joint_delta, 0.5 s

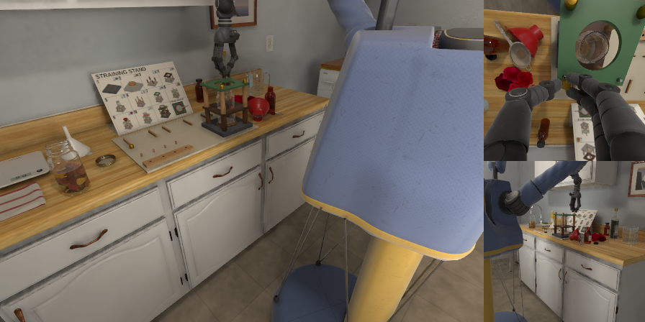R joints 140 37 -125 107 -74 37 79, 715 -232 1179, 0 6 -100, 26 96 5, 6, tips 0 -15 176, 15 12 178, -15 15 178. Torso joints 623. Base. Camera -37 776 1426, 48 -71 -52, -84 -54 -2

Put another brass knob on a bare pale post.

R491511504509507497507494t500512495i500491497m500490496 B500500500
